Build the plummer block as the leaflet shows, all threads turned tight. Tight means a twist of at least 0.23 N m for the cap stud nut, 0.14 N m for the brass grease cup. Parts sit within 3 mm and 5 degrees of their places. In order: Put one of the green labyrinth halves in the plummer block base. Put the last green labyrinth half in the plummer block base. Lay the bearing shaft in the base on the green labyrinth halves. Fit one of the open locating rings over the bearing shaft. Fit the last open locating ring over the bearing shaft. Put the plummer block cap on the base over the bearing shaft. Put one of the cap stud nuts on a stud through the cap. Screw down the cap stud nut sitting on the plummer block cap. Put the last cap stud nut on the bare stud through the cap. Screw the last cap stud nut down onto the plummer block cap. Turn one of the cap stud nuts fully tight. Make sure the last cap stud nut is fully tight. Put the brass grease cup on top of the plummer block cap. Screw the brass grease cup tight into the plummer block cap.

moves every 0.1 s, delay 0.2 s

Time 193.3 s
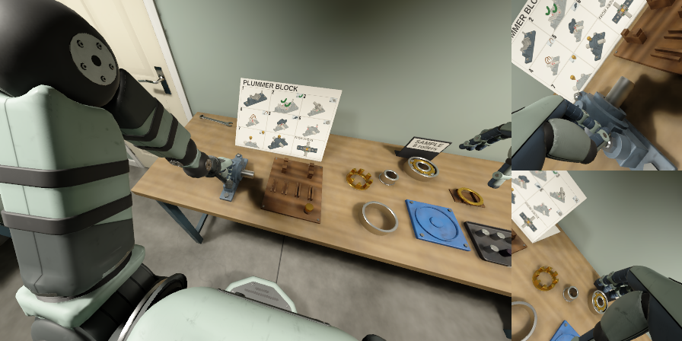C552 R610567309499600499524501597081t513490603i518589604m503590605r489590602e613535224 L472629346500600501458500409000t520458600i514454603m506462553r492466548e453517297 E514552

L496504498t493518505i499490502m500502507r500501505
Lt493519505i499489502m499500506r500500507
Lt492522504i499490501
Lt492524504i500496500m500500502
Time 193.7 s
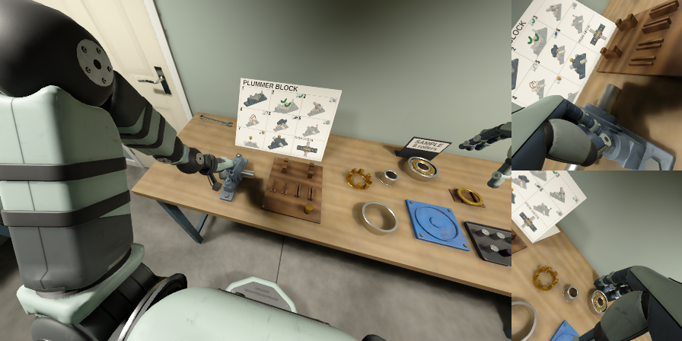C552 R610567309500600499524501597081t513490603i518589604m503590605r489590602e613535224 L473629345500600501441501419000t518461600i513448605m506464557r492467552e449519299 E514552

L494504499499498500500t491526504i500499500m500500502
L494505499499485501500t491526503i500501500
L495506499499467501500m500500502e528498493
L499501499500457501500t501499500e529496490
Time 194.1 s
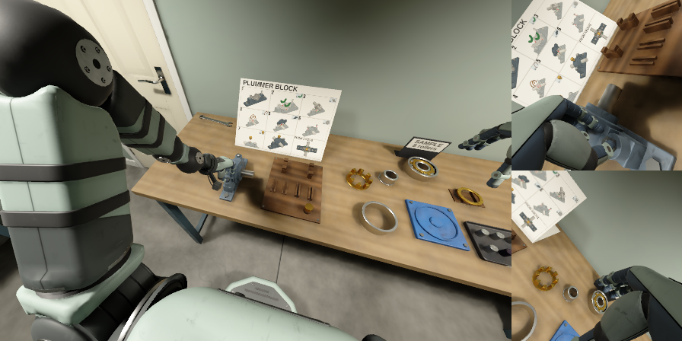C552 R610567309500600499524501597081t513490603i518589604m503590605r489590602e613534224 L472630345500600499444499417013t512479604i513442605m505464560r492467555e450519299 E514552

L499501499500454501500t504490500e526500495
L498501499500453501500t504491500i499500501e529506499
L497501500501450501500t502492500i499498501
L496501500501453501500t501495500
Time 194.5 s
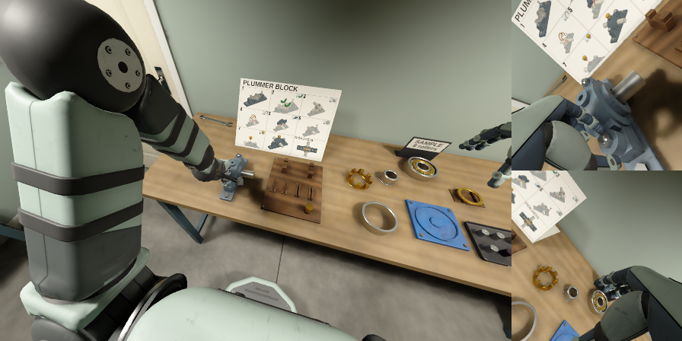C552 R610567309499600499525501597081t513490603i518589604m503590605r489590602e613535224 L472630345500600499500499400017t511484605i513444605m505464562r492467555e460517295 E514552

L498501499500472500500t501495500
L499502499500497500500t501495500
L498502500499525499500t500495500i500498500
L498502499499544499500t500495499i501507499e463491507
